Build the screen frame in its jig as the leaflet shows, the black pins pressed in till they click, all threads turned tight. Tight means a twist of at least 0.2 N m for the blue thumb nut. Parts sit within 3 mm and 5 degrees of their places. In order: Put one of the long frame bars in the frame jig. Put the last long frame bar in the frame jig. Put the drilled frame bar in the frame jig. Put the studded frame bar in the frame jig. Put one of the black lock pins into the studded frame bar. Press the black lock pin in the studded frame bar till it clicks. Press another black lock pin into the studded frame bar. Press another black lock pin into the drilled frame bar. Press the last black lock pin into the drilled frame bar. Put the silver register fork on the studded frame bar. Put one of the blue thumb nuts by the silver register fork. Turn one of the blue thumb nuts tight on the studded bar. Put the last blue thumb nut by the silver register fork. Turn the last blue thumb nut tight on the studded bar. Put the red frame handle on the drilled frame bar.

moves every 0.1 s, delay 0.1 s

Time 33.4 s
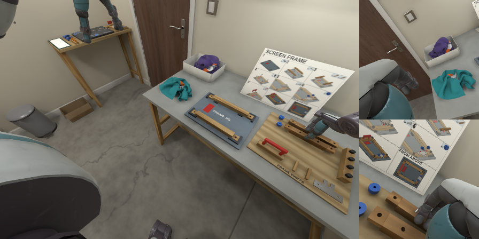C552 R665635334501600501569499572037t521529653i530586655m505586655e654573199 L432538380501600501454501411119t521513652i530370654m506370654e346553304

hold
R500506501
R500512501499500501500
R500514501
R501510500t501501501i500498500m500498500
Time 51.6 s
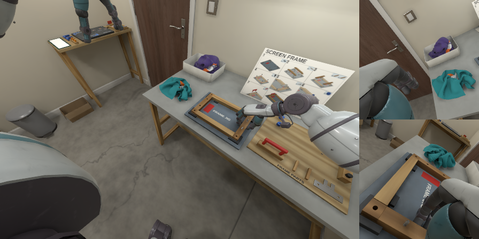C552 R589640350500600501426499567027t522533653i530580655m506581654e645581228 L432538380501600501454501411119t521513652i530370654m506370654e346552304

Rt500500499i500501500m500501500
Ri500501500m500501500
Rt500496500i500505500m500505500
R500498500t500495500i500507499m500505500
R500491500
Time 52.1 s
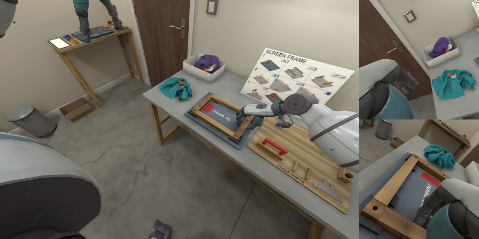C552 R589639350500600501426499567030t522532653i530581655m506582654e645581228 L432538380501600501454501411119t521513652i530370654m506370654e346552304

R500484500t500499500i500502500
R500487500e503492501
hold
R500500500
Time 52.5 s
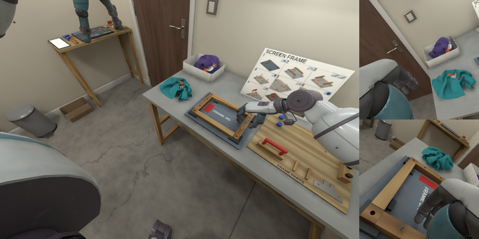C552 R589635350500600501426499567039t521528653i530587655m506587654e646579228 L432538380501600501454501411119t521513652i530370654m506370654e346552304

hold
hold
Rt500499501i500502501
Rt500490502i498513502m500491495
Rt499476503i495528502m501477475
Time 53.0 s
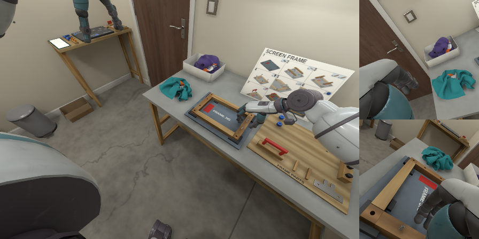C552 R589635350500600501426499567039t521528653i530587655m506587654e646579229 L432538380501600501454501411119t521513652i530370654m506370654e346552304

Rt500467500i493535498m502469452
Rt500468497i493529496m502479449
Rm501493469
Rm501498489
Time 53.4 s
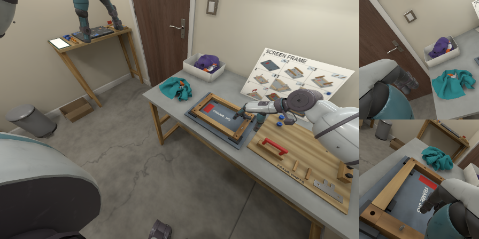C552 R589635350500600501426499567073t521496654i523623655m508556609e646579229 L432538380501600501454501411119t521513652i530370654m506370654e346552304

Rm500499494
hold
R501499499t500505501i500492502m500500496
R507494495500502500500t500509501i500488502
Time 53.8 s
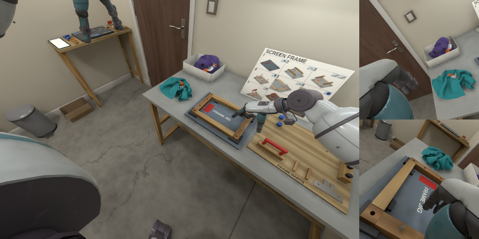C552 R589635350500600501426499567085t521487652i521629653m508554594e646579229 L432538380501600501454501411119t521513652i530370654m506370654e346552304

R514489490500504500500t500512501i500486502
R522488484500506500500t500511500i500488500
R528491479500507500500t500511500i500489500
R532493476500508500500t500511500i500489499
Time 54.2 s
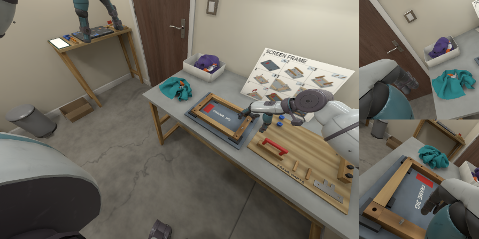C552 R594631346500600501430499571065t521499653i521614655m508554593e649576223 L432538380501600500454501411119t521513652i530370654m506370654e346552304

R533495476500509500500t500510499i500490493e511487466
R533496476499509500500t500510494i501490487e510486467
R533497476499508500500t502511486i503491483e508488467
R533498477500508500500t503511483i503491487e506491467
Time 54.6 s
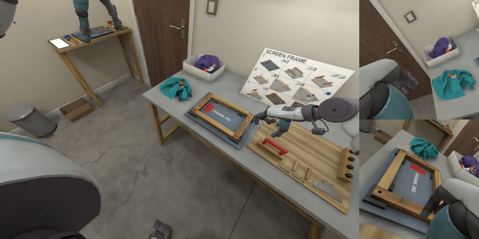C552 R608629336500600501439500580044t521512652i522599648m508554593e654572208 L432538380501600501454501411119t521513652i530370654m506370654e346553304

R533499476500509500500i502491493e506488466
R533500476499509500500t501506492i502490498
R533498476500509500500t500507497i501495500
R533499476500509500500t500509498i501496500
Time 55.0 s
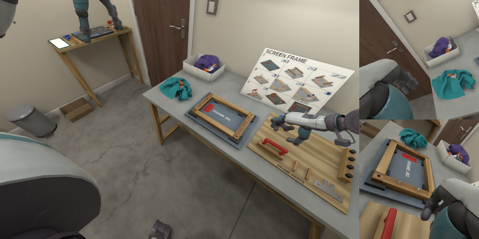C552 R622628325500600500450500587027t525524635i525587635m508554593e656567194 L432538380501600501454501411119t521513652i530370654m506370654e346553304

R533500476500508500500t500499501
R533501476499508500500t500503498i501492498m500500497
R533501476499509500500t500500499i500499500m501500500
R533502476500509500500t500504499m500500501
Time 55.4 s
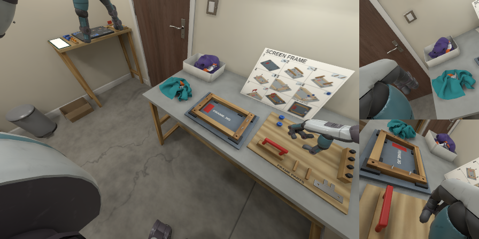C552 R636628315500600500461500592020t524528634i526582635m508554592e657562181 L432538380501600501454501411119t521513652i530370654m506370654e346552304

R533502476500509500500t500501500i499502500
R533502476500508500500t500505499i500495498m500500498e499483476
R533502476500508500500t500501500i500501500m499500500
R533503476500509499500t500501500i500500501m500500501
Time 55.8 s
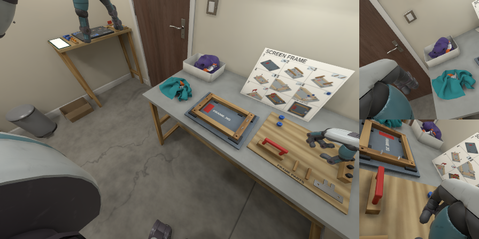C552 R650628305500600500473500596015t524532633i526581634m509554593e656557170 L432538380501600501454501411119t521513652i530370654m506370654e346552304

R532505476499509500500i499504501m500500501
R533505476499509500500t500500501
R533505477500509500500
R531507477500508499500
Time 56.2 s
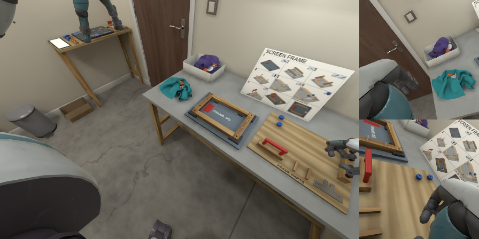C552 R664630295500600500486500599015t525533633i526582635m508554593e655551161 L432538380501600501454501411119t521513652i530370654m506370654e346552304

R530509479500507499500
R524511483500506500500
R517513488500505500500
R509509494
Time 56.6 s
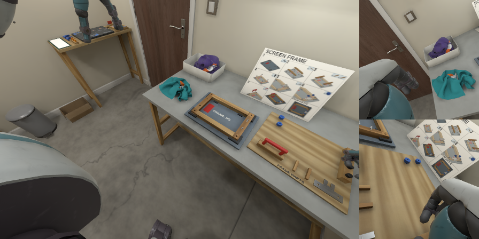C552 R676633286500600500497500600015t524533633i526583635m509554593e654548155 L432538380501600501454501411119t521513652i530370654m506370654e346552304

hold
hold
hold
R500505500
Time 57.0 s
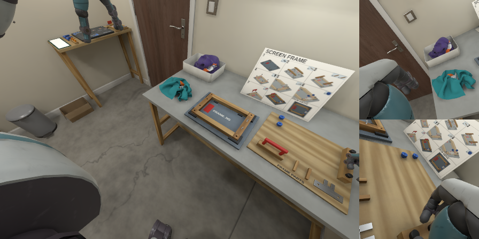C552 R679636284500600500499500600015t524533633i526583635m509554593e653548155 L432538380501600501454501411119t521513652i530370654m506370654e346552304

R501511500500500499500
R501513500
R500511500t500502500i500499500
R499507500t500505500i501495501
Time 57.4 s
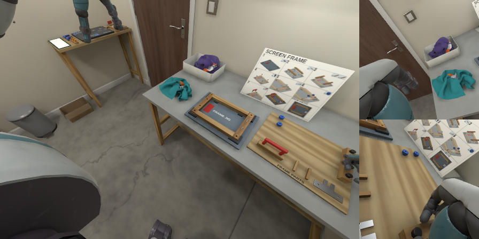C552 R679639284501600500499500600015t524533633i526583635m509554593e654550155 L432538380501600501454501411119t521513652i530370654m506370654e346552304

hold
R500500500i501495500
Ri501494500
Ri500494500
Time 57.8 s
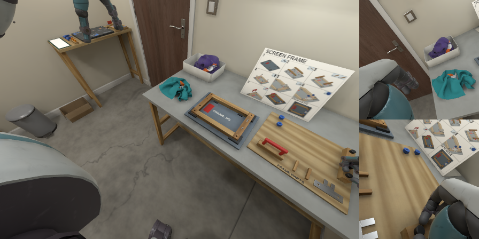C552 R679641284501600500499500600008t525538633i527578636m509554593e654550156 L432538380501600501454501411119t521513652i530370654m506370654e346552304

Rt499502500i500495500
Rt499500500i500499500
Rt500501499i500498499
Rt501503498i501496498m500500496
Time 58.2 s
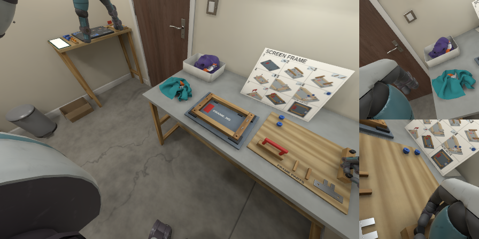C552 R679641284501600500499500600005t524539634i527573636m509554593e654550156 L432538380501600501454501411119t521513652i530370654m506370654e346552304

Rt501505497i501494496
R500497500i501495497m500500496
R500493500t501507498i501494498m500500496
R500489500m500500496
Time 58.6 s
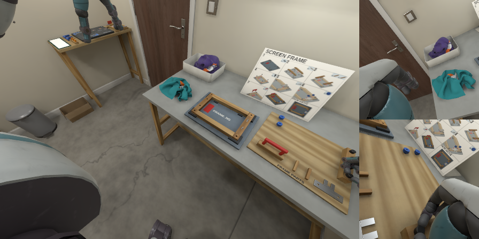C552 R679640284501600500499500600004t524539632i527572635m509554589e654550156 L432538380501600501454501411119t521513652i530370654m506370654e346552304

R500488500m500500496
R500487500m500500496
R500487500
R500491500m500500496
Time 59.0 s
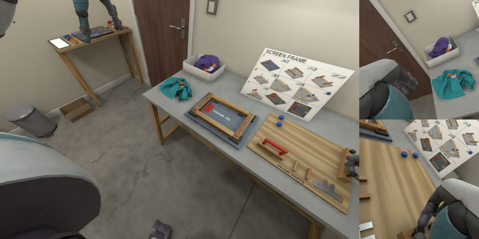C552 R679636284501600500499500600003t524540633i527572636m509554584e653548155 L432538380501600501454501411119t521513652i530370654m506370654e346552304

hold
hold
Rm500501498
R499499502
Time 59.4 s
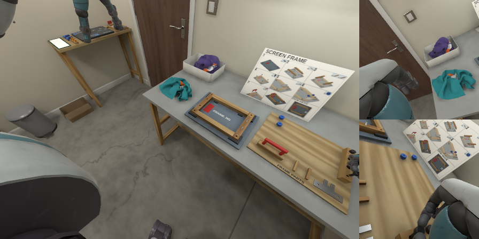C552 R679633284501600500499500600003t524540633i527572636m509554580e653548154 L432538380501600501454501411119t521513652i530370654m506370654e346552304

R492492510
R482486521
R473486533
R467489540e506513527
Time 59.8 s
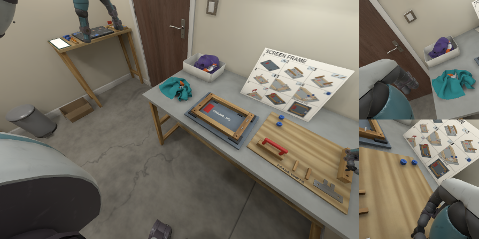C552 R674630290501600500499500600004t524540633i527572636m509555579e654549156 L432537380501600501454501411119t521513652i530370654m506370654e346552304

R465492544499501500500e506515531
R464494544e506515535
R463497543e504519536
R464497543e503518538
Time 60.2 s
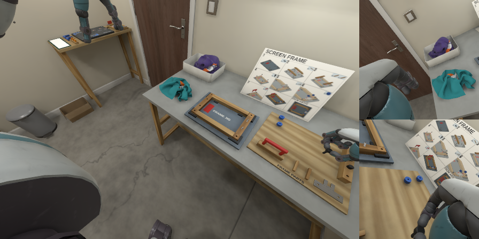C552 R659627308501600499500501600004t524540633i527572636m509555579e656555169 L432538380501600500454501411119t521513652i530370654m506370654e346552304

R464498543501501500500
R464499543
R464499543
R464501543500500500500
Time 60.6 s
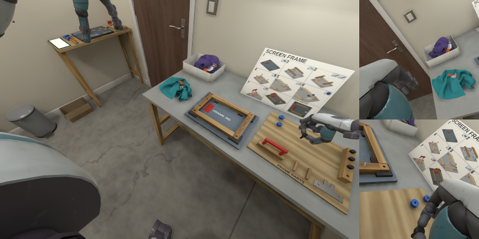C552 R643626327501600499501501600004t524540633i527572636m509555579e657563186 L432537380501600501454501411119t521513652i530370654m506370654e346552304

R464501544
R464502543500501500500e492514547
R463503543e490512547
R464504543e487513547
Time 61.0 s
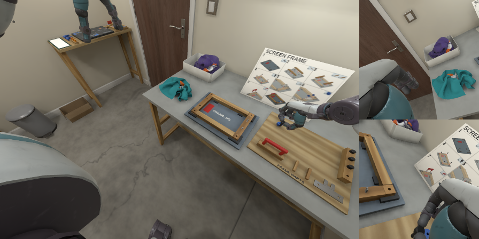C552 R628627345500600499502501600004t524540633i527572636m509555579e654571206 L432537380501600501454501411119t521513652i530370654m506370654e346552304

R464506543e485514547
R466509541501501499500e483513545
R471513534e484513537
R478513526e486511527
